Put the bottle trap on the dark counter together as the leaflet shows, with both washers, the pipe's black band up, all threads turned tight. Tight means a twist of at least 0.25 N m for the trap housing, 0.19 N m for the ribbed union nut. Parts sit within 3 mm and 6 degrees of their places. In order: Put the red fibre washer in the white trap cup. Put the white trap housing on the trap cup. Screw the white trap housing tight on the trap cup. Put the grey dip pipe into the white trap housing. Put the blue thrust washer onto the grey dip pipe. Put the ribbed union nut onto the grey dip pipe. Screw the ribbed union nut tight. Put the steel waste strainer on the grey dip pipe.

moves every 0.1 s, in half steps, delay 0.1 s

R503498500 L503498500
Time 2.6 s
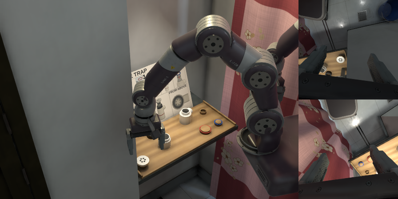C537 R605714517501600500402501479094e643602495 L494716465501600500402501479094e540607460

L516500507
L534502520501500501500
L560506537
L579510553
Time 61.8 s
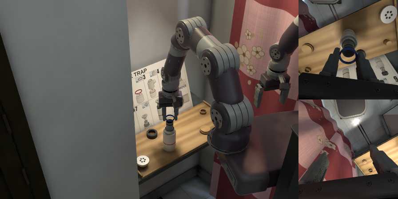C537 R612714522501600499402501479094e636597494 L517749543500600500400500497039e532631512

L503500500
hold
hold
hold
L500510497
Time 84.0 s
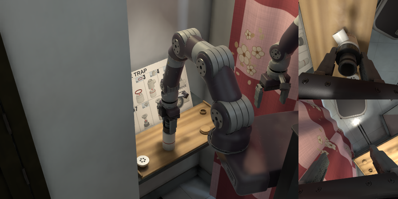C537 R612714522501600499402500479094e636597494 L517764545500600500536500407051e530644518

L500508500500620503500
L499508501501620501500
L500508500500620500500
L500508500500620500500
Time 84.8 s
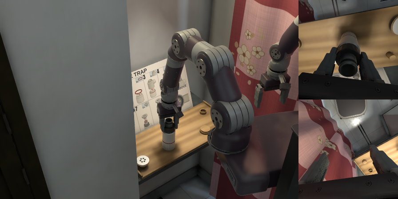C537 R612714522501600499402500479094e636597494 L516764545500600500401500485051e529644518

L500508500499620501500
L501508499501620501500
L501508499501620501500
L501508499501622501500
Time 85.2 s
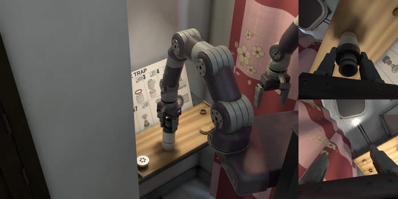C537 R612714522501600499402500479094e636597494 L516764545500600500426500567051e529644518

L501508499501622501500
L501508499500620503500
L503508497500620503500
L503506497500612500500
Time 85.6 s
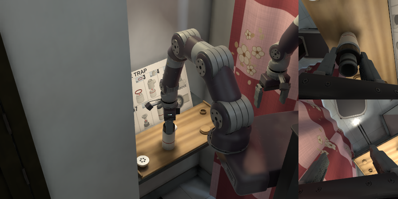C537 R612714522501600499402501479094e636597494 L516764545500600500506500600051e529644518

L503502497500572500500
L504500496500528500514
L504498496
hold
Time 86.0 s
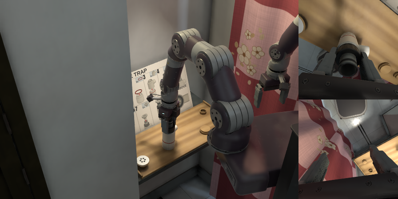C537 R612714522501600499402501479094e636597494 L516764545500600500557500582065e530644518

hold
L501498499500492500500
L501496499500452500500
L501496499501410499500
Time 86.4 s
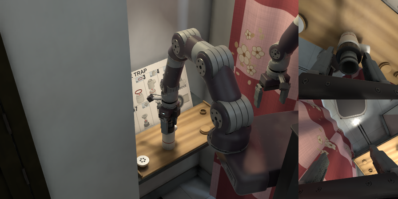C537 R612714522501600499402501479094e636597494 L516764545500600500555500583065e530644518

L501496499501390499500
L501498499500386500500
L501498499500386500500
L501498499500386500500
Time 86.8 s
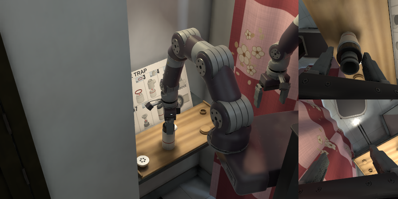C537 R612714522501600499402501479094e636597494 L516764545500600500484500599065e530643518

L501498499499386499500
L501498499500388497500
L501498499501386499500
L500498497500386500500
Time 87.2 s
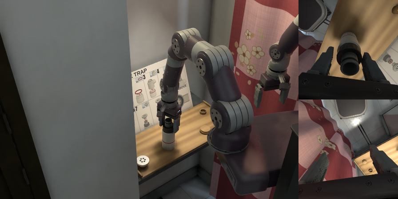C537 R612714522501600499402501479094e636597494 L516764545500600500415500553065e530643518

L501498499500386500500
L501498499500386500500
L501498499500388500500
L503498497501388499500
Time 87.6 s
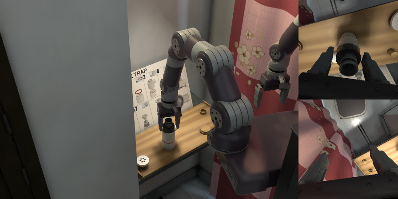C537 R612714522501600499402501479094e636597494 L516764545500600500404500470065e530643518

L501500499501386499500
L501498499500386500500
L501498499500386500500
L501498499501386499500
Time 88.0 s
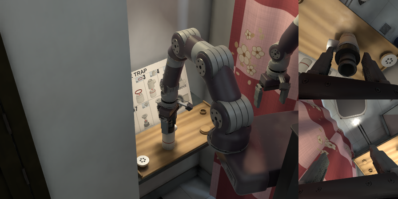C537 R612714522501600499402501479094e636597494 L516764545500600500459500409065e530643518

L501498499501386499500
L501498499500388500500
L501498499500388500500
L501498499501394499500
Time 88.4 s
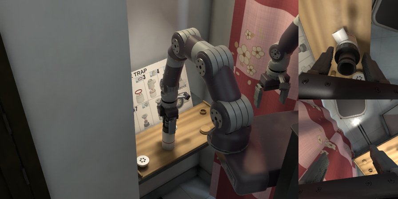C537 R612714522501600499402501479094e636597494 L516764545500600500541500409065e530643518

L501498499501434499500
L503498497500476500500
hold
hold
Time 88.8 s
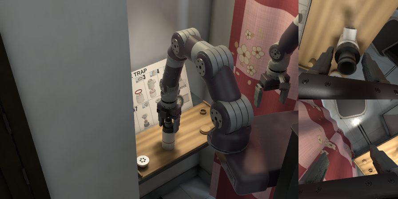C537 R612714522501600499402501479094e636597494 L516764545500600500581500441065e529643518

L501498499500500500473
hold
hold
L501500499
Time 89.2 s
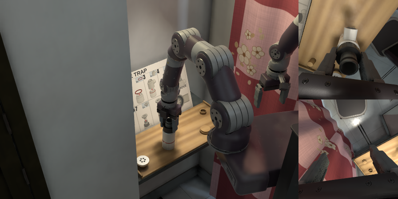C537 R612714522501600499402501479094e636597494 L516764545500600500581500441051e530643518

L501506499
L501512499
L503514497
L503514497
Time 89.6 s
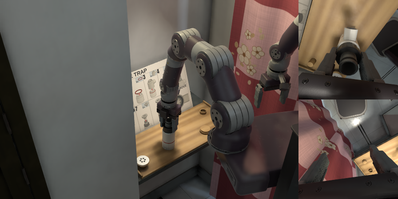C537 R612714522501600500402500479094e636597494 L516764545500600500581500441051e529644518

L503514497500508500500
L503516497500548500500
L503516497499588501500
L503514497497608500500
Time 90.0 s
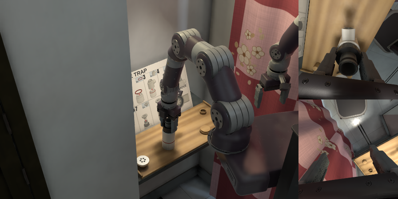C537 R612714522501600500402500479094e636597494 L516764545500600501565501424051e529644518

L503514497497612500500
L501514499499614499500
L503516500500614500500
L504516499500612500500
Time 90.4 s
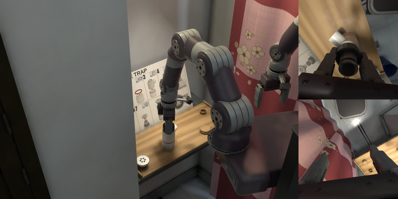C537 R612714522501600500402500479094e636597494 L516764545500600500488500401051e529644518

L504514499499612501500
L504514499499614501500
L503514500500614500500
L506514500500612500500
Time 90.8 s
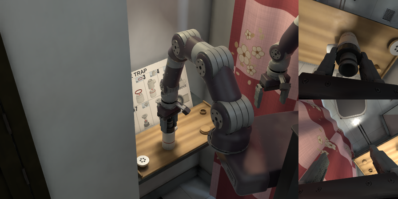C537 R612714522501600500402500479094e636597494 L516765546500600500418500442051e530645518

L506516500499610501500
L506516500500596500500
L504516499499580499500
L506516497499572499500
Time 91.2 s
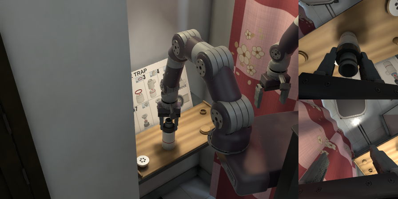C537 R612714521501600500402500479094e636597494 L516765546500600501401499513051e530645518

L506514497500572500500
L506516497500572500500
L506516497497572500500
L506516497497572500500
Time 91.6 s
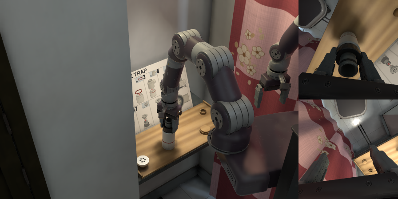C537 R612714521501600500402500479094e636597494 L516765546500600501421499561051e530645518

L506516494499568501500
L504516493500552500500
L501518493500536500500
L499518493499528501500
